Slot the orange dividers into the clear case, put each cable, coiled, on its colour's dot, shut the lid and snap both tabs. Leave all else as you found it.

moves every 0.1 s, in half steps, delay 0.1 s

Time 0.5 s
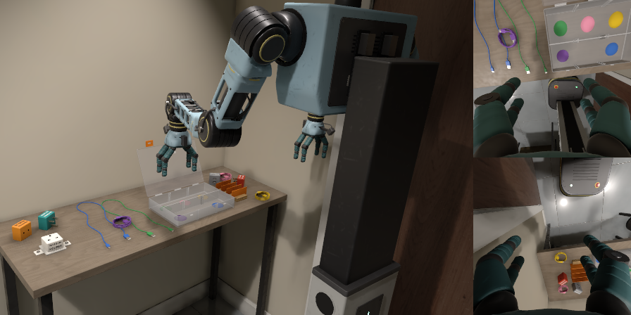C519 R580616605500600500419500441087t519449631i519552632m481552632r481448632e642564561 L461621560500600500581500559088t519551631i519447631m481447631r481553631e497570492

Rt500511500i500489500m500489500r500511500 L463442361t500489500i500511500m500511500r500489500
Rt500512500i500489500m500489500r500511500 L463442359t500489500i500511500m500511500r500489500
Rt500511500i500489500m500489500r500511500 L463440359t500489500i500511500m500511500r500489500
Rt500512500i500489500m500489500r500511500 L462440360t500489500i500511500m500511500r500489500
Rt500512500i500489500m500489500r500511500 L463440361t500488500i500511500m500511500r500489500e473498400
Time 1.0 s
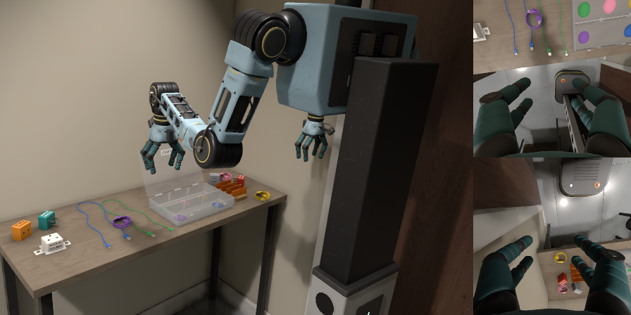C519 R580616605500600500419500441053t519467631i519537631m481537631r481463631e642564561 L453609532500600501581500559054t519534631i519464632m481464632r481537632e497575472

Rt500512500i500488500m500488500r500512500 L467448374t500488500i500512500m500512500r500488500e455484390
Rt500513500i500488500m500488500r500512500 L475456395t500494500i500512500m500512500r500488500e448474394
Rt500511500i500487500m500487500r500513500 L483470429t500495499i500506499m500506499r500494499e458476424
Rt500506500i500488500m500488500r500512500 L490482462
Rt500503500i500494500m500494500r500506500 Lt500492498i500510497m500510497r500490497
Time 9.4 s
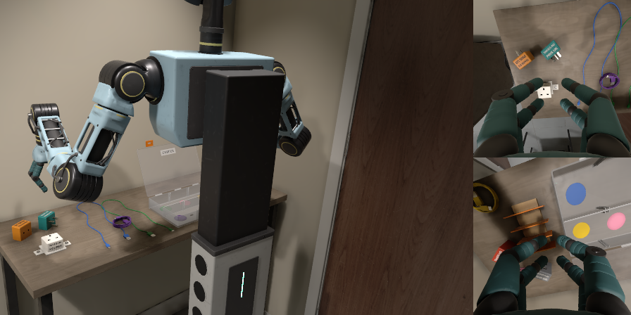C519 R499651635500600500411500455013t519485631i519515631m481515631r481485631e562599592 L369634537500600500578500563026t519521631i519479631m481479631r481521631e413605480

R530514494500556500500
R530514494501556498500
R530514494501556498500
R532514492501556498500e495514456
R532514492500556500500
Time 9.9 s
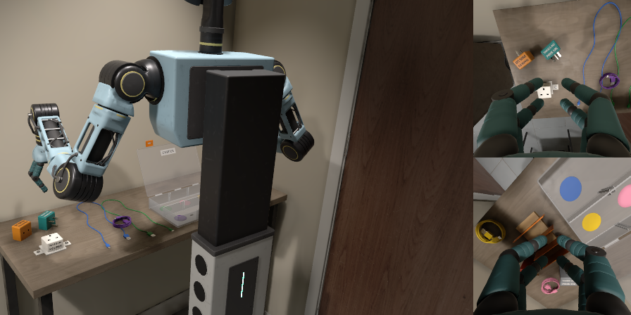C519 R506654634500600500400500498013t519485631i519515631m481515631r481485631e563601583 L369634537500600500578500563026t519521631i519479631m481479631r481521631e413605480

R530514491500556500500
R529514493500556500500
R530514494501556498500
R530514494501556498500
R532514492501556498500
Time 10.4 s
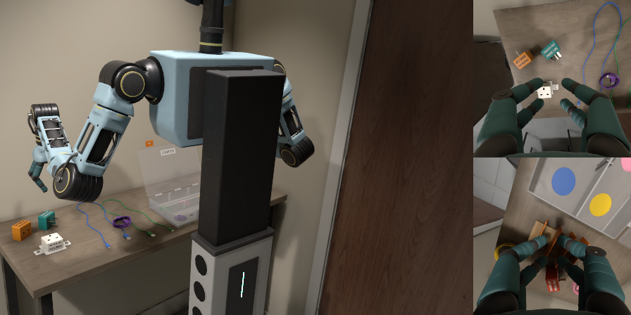C519 R512657633500600500408500538013t519485631i519515631m481515631r481485631e561603574 L369634537500600500578500563026t519521631i519479631m481479631r481521631e413605480

R529512493500556500500
R529512493500554500500
R523510494500546500500
R519510496500534500500
R514506497501520498500
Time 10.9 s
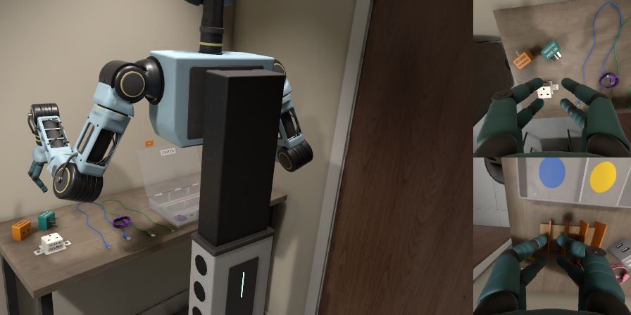C519 R517659632500600500426500567013t519485631i519515631m481515631r481485631e559605568 L369634537500600500578500563026t519521631i519479631m481479631r481521631e413605480

hold
hold
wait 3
R500498500
hold
hold
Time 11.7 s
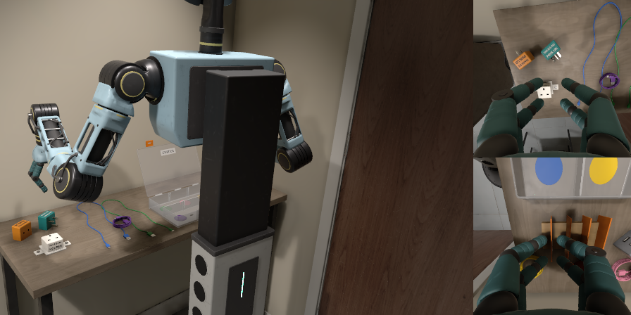C519 R518660632500600500430500571013t519485631i519515631m481515631r481485631e559605567 L369634537500600500578500563026t519521631i519479631m481479631r481521631e413605480

hold
R501516498
R501530496
R501540496
R500540493501500503500t500505500i500494500m500494500r500506500
R501528496
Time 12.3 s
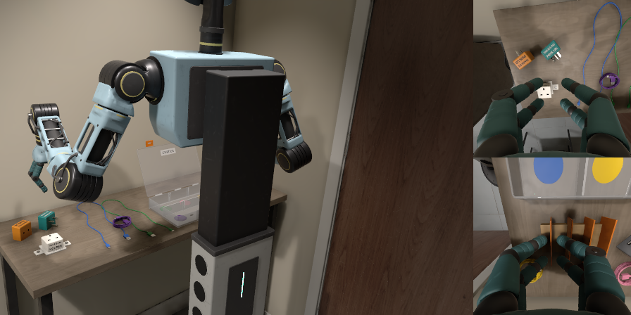C519 R518664631500600500430501571013t519485631i519515631m481515631r481485631e558605566 L369634537500600500578500563026t519521631i519479631m481479631r481521631e413605480

Rt500505500i500494500m500494500r500506500
Rt500505500i500494500m500494500r500506500
Rt500505500i500494500m500494500r500506500
Rt500501499i500498499m500498499r500502499
R501494498t500509494i500484491m500484491r500516491
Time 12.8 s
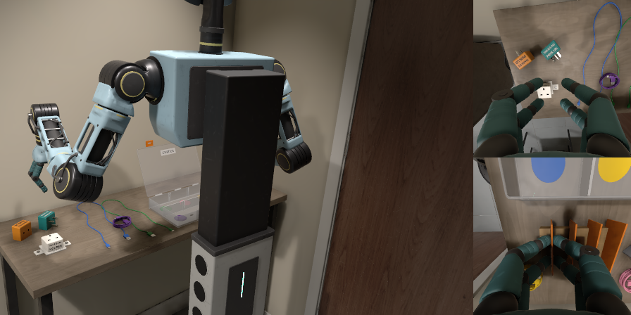C519 R518667631499600500430499571000t519492632i519508632m481508632r481492632e558605566 L369634537500600500578500563026t519521631i519479631m481479631r481521631e413605480

R501468498t500518489i500472481m500471481r500529481
R499438497500498500500t500524485i500465473m500465473r500535473
R490418493500492500500i500466475
R474418485500480500500t500522487i500467475
R453442474500464500500
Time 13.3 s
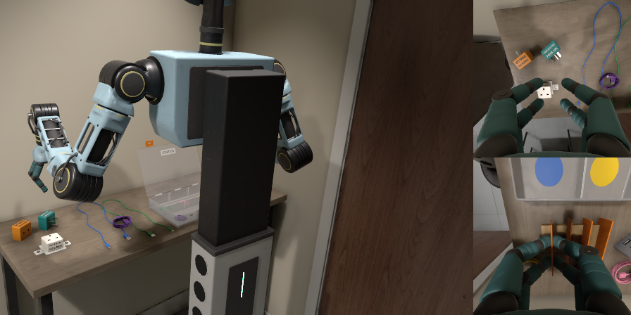C519 R518659631499600500429499570000t519494630i519505630m481506631r481494631e559605566 L369634537500600500578500563026t519521631i519479631m481479631r481521631e413605480

R434470466500450500500e496502521
R423490461500442500500
R418498461500438500500
R418498458500438500500
R418498458500438500500
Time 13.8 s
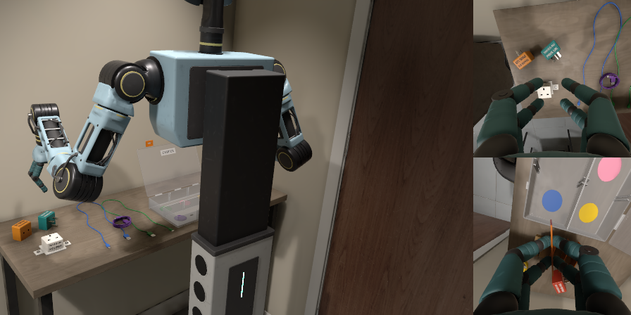C519 R505652625500600500410500543000t519494630i519505630m481506631r481494631e559605571 L369634537500600500578500563026t519521631i519479631m481479631r481521631e413605480

R418498458499438502500
R418500458499438502500
R416500460499438502500
R416498460499438502500
R416498460499438502500
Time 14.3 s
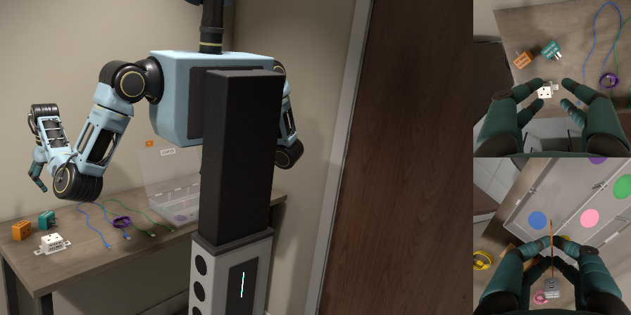C519 R485652615500600500400500495000t519494630i519505630m481506631r481494631e551607581 L369634537500600500578500563026t519521631i519479631m481479631r481521631e413605480

R418498458499438502500
R418498458500438500500e441508528
R418498458500438500500e437506523
R419498459499440502500e435504522
R424502462499442502500e441502521
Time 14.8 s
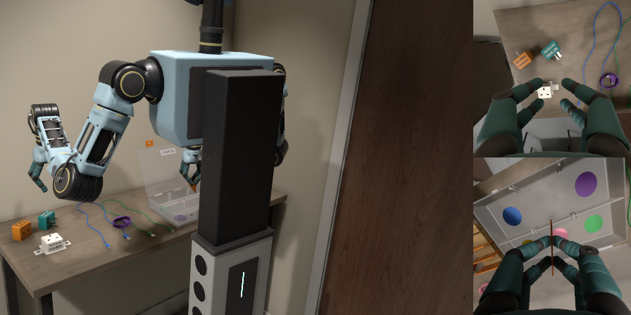C519 R469652608501600500410501456000t519494630i519506630m481506631r481494630e542608586 L369634537500600500578500563026t519521631i519479631m481479631r481521631e413605480

R440514471499454502500 L503498499
R461526479499468502500
R481524490
R493514496501494503500
hold
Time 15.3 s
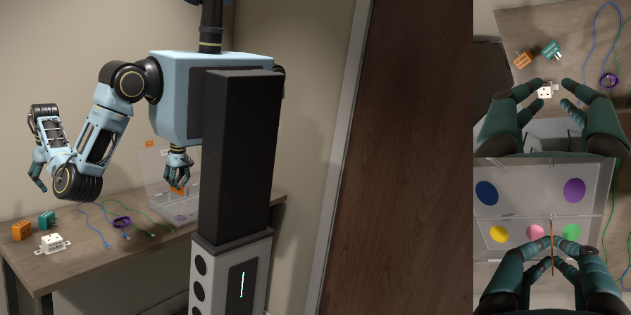C519 R457656602500600500428500430000t519494630i519506630m481506631r481494630e532608589 L369634537500600500578500563026t519521631i519479631m481479631r481521631e413605480

hold
hold
hold
hold
hold
hold
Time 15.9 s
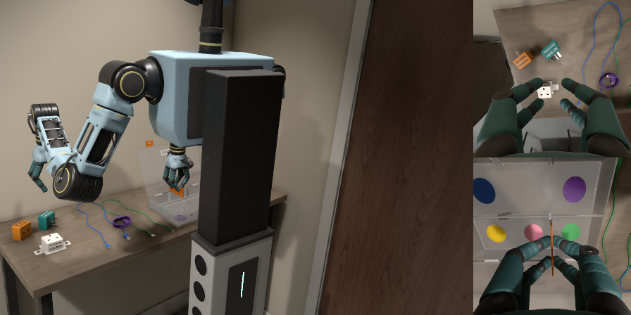C519 R457656602500600500428500430000t519494630i519506630m481506631r481494630e532608589 L369634537500600500578500563026t519521631i519479631m481479631r481521631e413605480

R504504498496500502500
R504508498495502504500
R504516498
R503522499
R503532499
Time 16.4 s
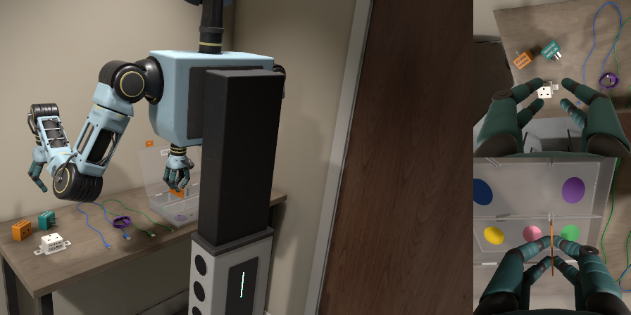C519 R457658601498600498428497431000t519494630i519506630m481506631r481494630e533608588 L369634537500600500578500563026t519521631i519479631m481479631r481521631e413605480

R503540499
R501548498
R501548498t500516491i500473482m500472481r500527482
R503534499t500506497i500490495m500490495r500510495
Rt500499500i500501500m500501500r500499500
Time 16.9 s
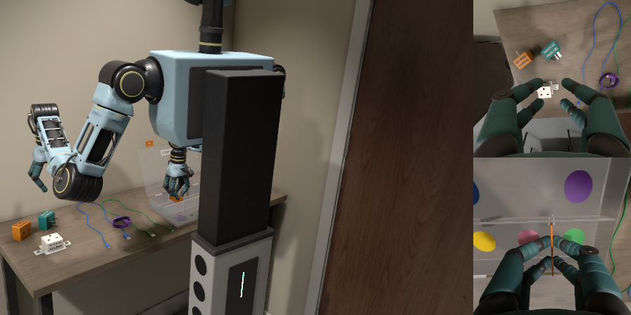C519 R457666602498600498428497431000t519494630i519506630m481506631r481494630e533609587 L369634537500600500578500563026t519521631i519479631m481479631r481521631e413605480

R503504499t500497500i500503500m500503500r500497500
Rt500495500i500505500m500505500r500495500
Rt500494501i500507500m500507500r500493500
hold
Rm500503500r500497500
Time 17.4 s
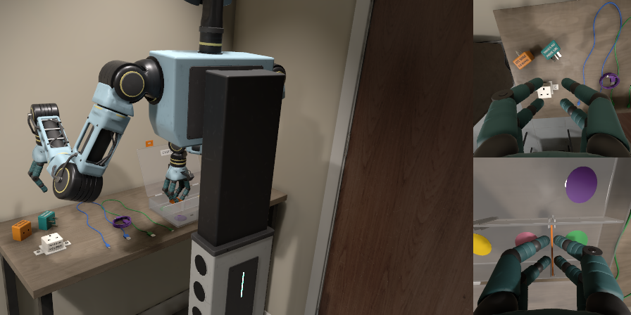C519 R457668602498600498428497431006t519488630i519511631m481511631r481489631e533609587 L369634537500600500578500563026t519521631i519479631m481479631r481521631e413605480

Rr500499500
hold
hold
R501470498
R504442501500502500500
R518432509500514500500
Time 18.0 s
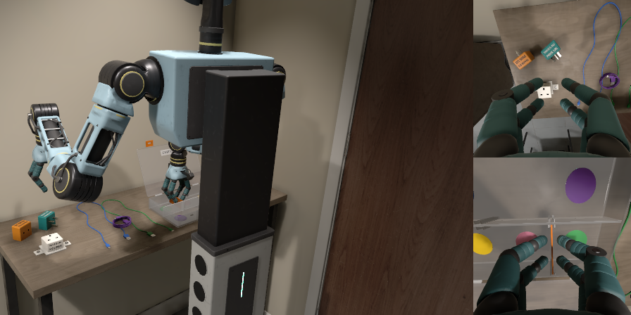C519 R457664602498600498428497431013t519486631i519515631m481514631r481486631e534609588 L369634537500600500578500563026t519521631i519479631m481479631r481521631e413605480

R536442521498528499500
R555466533498542499500
R566486541498552499500
R572500543499556497500
R574504544501558498500e545498475
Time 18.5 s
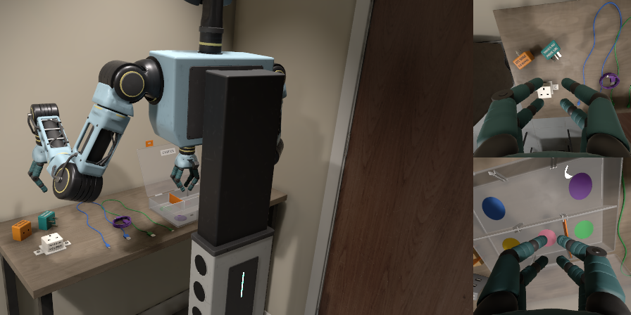C519 R467657608498600498411497454013t519486631i519515631m481514631r481486631e542608586 L369634537500600500578500563026t519521631i519479631m481479631r481521631e413605480

R574504544502558497500
R573504545501558498500
R573504545499558497500
R575504547499558497500
R574504544499558497500
